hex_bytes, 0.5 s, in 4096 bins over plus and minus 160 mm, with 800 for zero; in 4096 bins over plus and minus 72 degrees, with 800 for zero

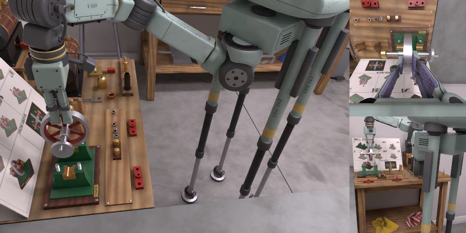R -216 444 500, 0 100 0, 18 1 -98, 17. Base. Camera 666, 6 65 76, 100 -9 0

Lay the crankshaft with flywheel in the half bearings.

80585BA6F800800800FF5800800800
